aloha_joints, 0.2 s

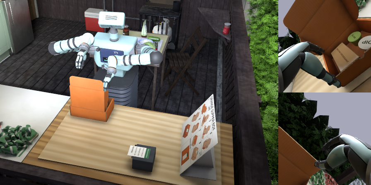R joints 104 45 -50 103 82 -119 108, 568 -52 361, 51 -1 -86, 86 0 51, 33, tips 13 17 105, 17 63 106, 4 62 105. L joints 110 56 -87 131 85 -101 135, 466 73 151, 21 0 -98, -98 1 -21, 81, tips 13 10 103, 18 -89 104, 3 -89 105. Torso joints 234. Base. Camera 2037 615 1263, -81 -17 -56, -22 97 4
[1.917, 0.980, -1.510, 2.281, 1.477, -1.757, 2.359, 1.00, 0.013, 0.010, 0.103, 0.018, -0.089, 0.104, 0.003, -0.089, 0.105, 1.813, 0.780, -0.880, 1.796, 1.426, -2.073, 1.889, 0.41, 0.013, 0.017, 0.105, 0.017, 0.063, 0.106, 0.004, 0.062, 0.105, 0.234, 0.000, 0.000, 0.000]

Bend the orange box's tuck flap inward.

[1.910, 0.977, -1.515, 2.284, 1.468, -1.759, 2.366, 0.80, 0.013, -0.005, 0.104, 0.018, -0.078, 0.105, 0.003, -0.078, 0.105, 1.792, 0.767, -0.866, 1.781, 1.397, -2.064, 1.866, 0.25, 0.014, 0.029, 0.103, 0.017, 0.055, 0.105, 0.004, 0.059, 0.104, 0.234, 0.000, 0.000, 0.000]
